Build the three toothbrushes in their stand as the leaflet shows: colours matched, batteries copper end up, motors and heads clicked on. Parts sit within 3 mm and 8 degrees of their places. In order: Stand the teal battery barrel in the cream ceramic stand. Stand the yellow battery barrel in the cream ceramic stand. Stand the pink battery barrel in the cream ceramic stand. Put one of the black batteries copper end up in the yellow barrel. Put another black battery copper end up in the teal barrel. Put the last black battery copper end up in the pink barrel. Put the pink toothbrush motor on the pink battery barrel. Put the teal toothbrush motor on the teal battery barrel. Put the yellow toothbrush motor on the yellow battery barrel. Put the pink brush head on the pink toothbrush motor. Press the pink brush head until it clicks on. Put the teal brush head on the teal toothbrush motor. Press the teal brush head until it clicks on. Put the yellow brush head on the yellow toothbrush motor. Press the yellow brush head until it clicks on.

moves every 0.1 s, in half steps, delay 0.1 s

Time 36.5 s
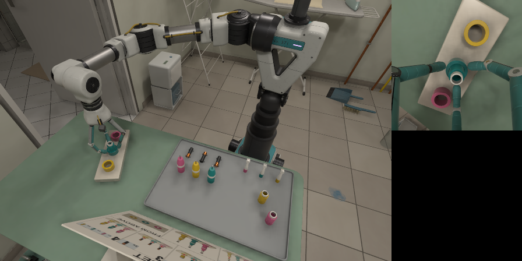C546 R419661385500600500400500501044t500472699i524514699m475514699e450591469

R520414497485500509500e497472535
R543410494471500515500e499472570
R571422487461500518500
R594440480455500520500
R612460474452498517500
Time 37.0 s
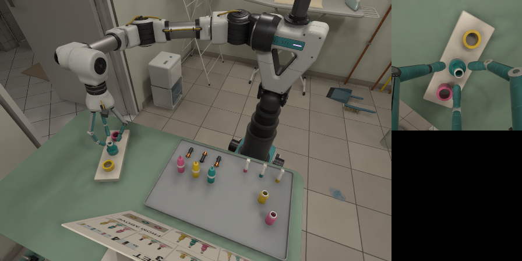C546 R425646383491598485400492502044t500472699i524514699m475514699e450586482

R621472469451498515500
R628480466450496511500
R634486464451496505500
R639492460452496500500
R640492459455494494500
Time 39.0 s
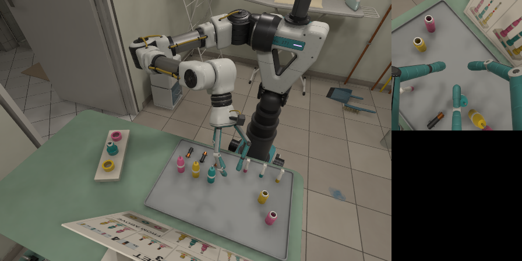C546 R533641344514589457401515498044t500472699i524514699m475514699e461593430

R623518450550498512500
R611532454548500516500
R599546458546500520500
R573560471538500519500
R549562482528500516500
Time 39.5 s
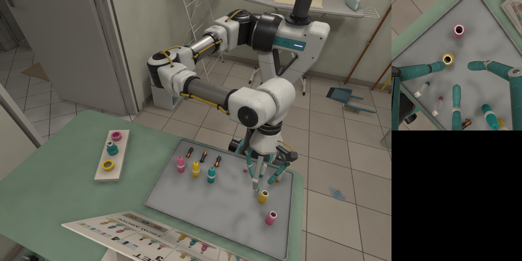C546 R555648336506599490400506501044t500472699i524514699m475514699e486589399

R524548492516500510500
hold
hold
hold
hold
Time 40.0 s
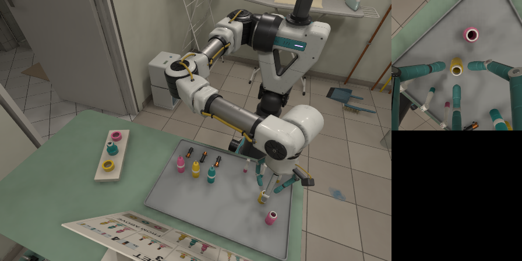C546 R558656335500600500400500501044t500471699i524514699m475514699e492591394

R504522502
R504542502t500502500i498498500m502499500
R502552503t500501500
R501546502t500505499i492495498m508495498
R503528500500500500500t500499500i499500500m501500500
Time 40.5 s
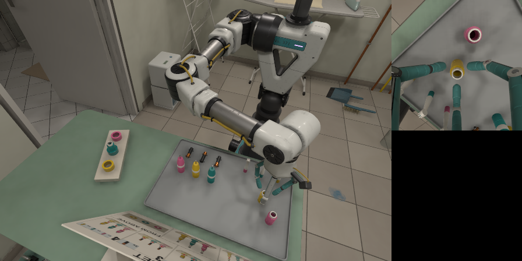C546 R559662335500600500400500501040t500473699i522513699m477513699e492594395

Rt500504500i495497499m505497499
Rt500500501i503502501m498501501
Rt500502500i497498500m503498500
Rt500506499i491495498m509495498
Rt500504500i497498500m503498500
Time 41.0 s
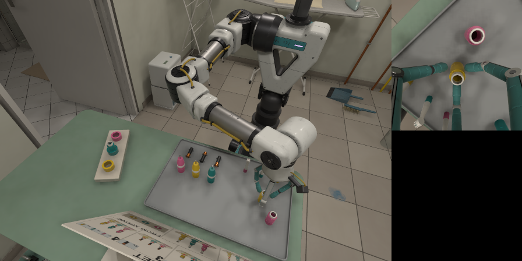C546 R559665335500600500400500501031t500476699i518510699m482510699e492595395

Rt500503501i498499501m502499501
Rt500501500i498499500m502499500
Rt500506498i492495497m509495497
Rt500510496i486492494m514492494
Ri487493495m513492495
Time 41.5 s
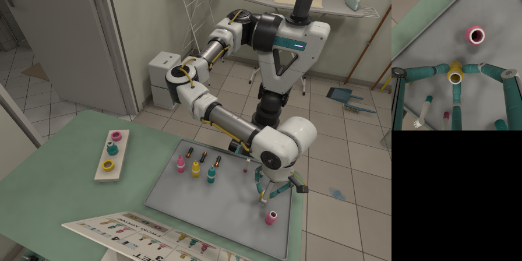C546 R559665335500600500400500501022t500480699i514508698m486508699e492595395

hold
hold
R500472503494500499500
R494446505487500500500
R477422513474500500500
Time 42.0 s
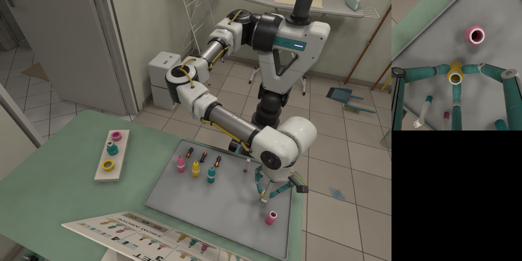C546 R559663335500600499400500501022t500481698i514508698m486508698e491594396

R458418520462500500500
R433428527453500501500
R412444533450500504500
R397460537449500507500
R388472539450502511500
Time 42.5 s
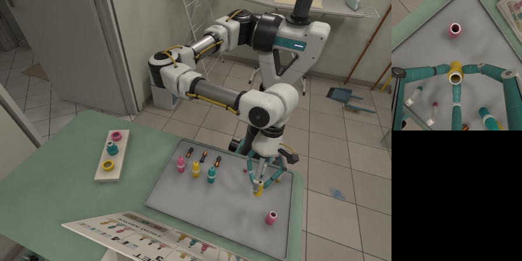C546 R547649338500596470400500501022t500481698i514508698m486508698e472588412

R380480541452502517500
R375486542455504520500
R370490541461504525500
R365492542467506526500
R364494540475506530500
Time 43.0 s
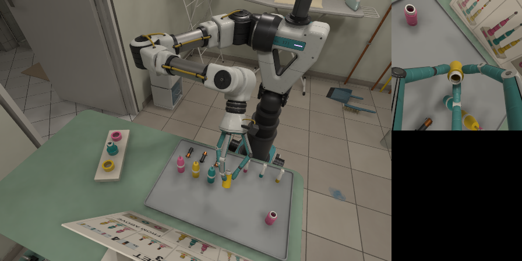C546 R520645344488581442401489505022t500481698i514508698m486508698e456588440

R363496539482508529500
R363496536492508526500
R362496534501510524500
R359496534510510520500e487480594
R359496531518510516500
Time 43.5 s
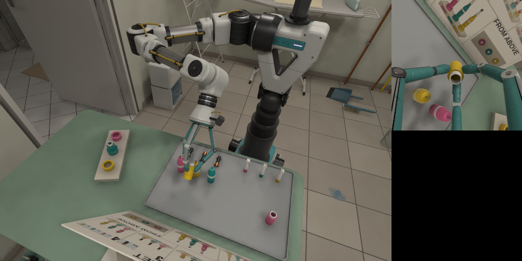C546 R490644350471572436405472511022t500481698i514508698m486508698e450586462

R358496529526508508500
R355496529532508503500
R354496528539506495500
R356494526541504488500
R360496525544504481500
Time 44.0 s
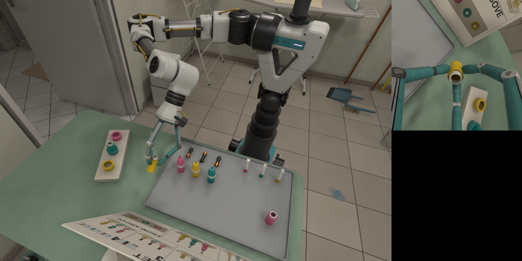C546 R460645357466582454406466510022t500481698i514508698m486508698e450582472

R364498525543502477500i489492496
R370500522542502472500
R376502520541500471500
R382510518540500466500
R391518516537500466500
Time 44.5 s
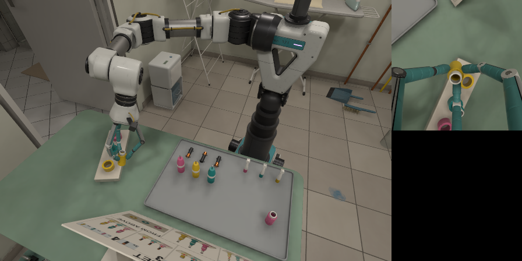C546 R434646363481596481402481503022t500481698i514507698m486508698e450581464

R413532515529500469500
R439540512523500477500
R466532509515500486500
hold
R497504502
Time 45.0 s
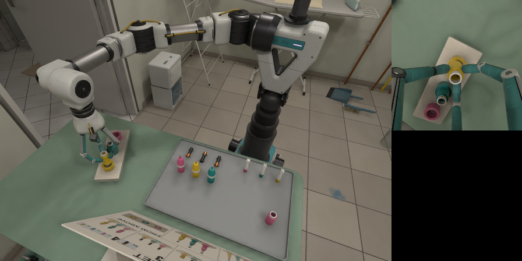C546 R420653366500600500400500501022t500481698i514507698m486508698e452583450

Rt500509497i488494496
hold
hold
R503502500500500503500
R501506502
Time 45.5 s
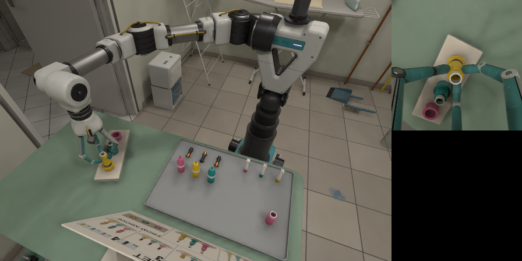C546 R420654367500600500400500501021t500481698i514508698m486508698e453583450

R501510502
R501510502
R504510502
R504510502
R504514502
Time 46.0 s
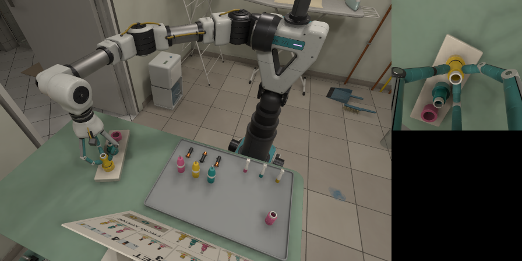C546 R419656367499600500400499501021t500481698i514508698m486508698e452584451

R503520500
R503522500
R503522500
hold
hold
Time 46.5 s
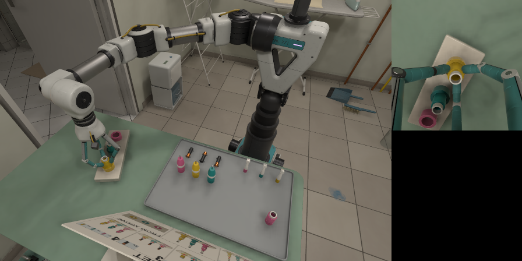C546 R419661367499600500400499501021t500481698i514508698m486508698e453586450

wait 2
Rt500505499i494496498m506496498
Rt500501500i500500501m500500501
Rt500499500i501501500m499500500
Rt500498500i501501500m499501500
Rt500498499i502501499m499501499
Rt500497500i502501500m498501500
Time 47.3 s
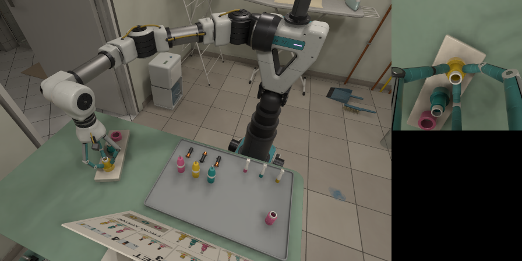C546 R419661367499600500400499501026t500479698i516509699m484509699e453586451

Rt500494500i507504500m493504500
Rt500495502i507504501m492504501
Ri506503501
Rt500499501
Rm499501500
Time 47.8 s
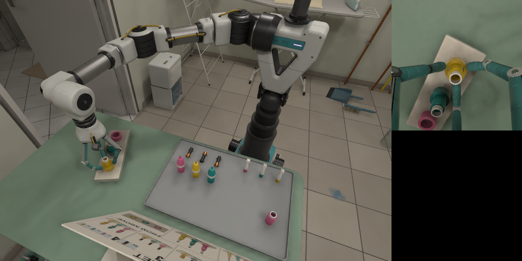C546 R419661367499600500400499501043t500472699i524514699m476514699e453586451

Ri501501500
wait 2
R503466500e500484497
R507440499497500502500e497472502
R531426494489500511500
R559432487480500523500
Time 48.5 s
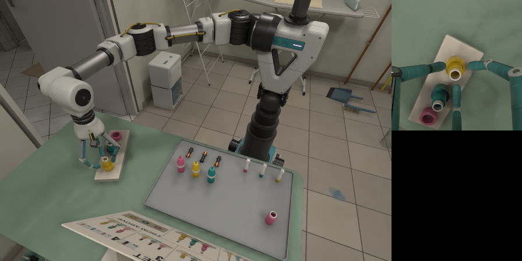C546 R420655366497600498400497501044t500472699i525514699m476514699e452583452

R586450481471500531500
R606466476465500533500
R616480473461500531500
R623488470459498529500
R629492468458498525500
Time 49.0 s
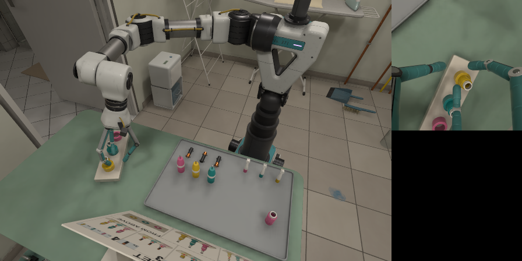C546 R438648360475594475403476504044t500472699i525514699m476514699e450581467

R634494464457496523500
R637496464456496519500
R640498462457494513500
R642500461459494506500e503516478
R640500459463494501500e503516465
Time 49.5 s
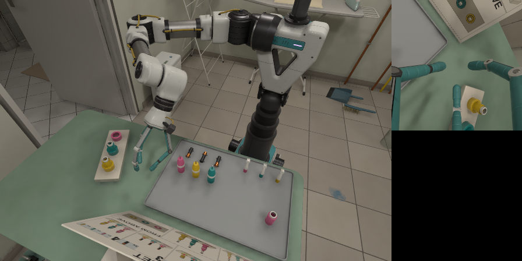C546 R464646351465579449407466510044t500472699i525514699m476514699e450584467

R638500459469494496500e505516451
R639498457475492491500
R638498456483492485500
R637498454491492482500
R636498453498492478500
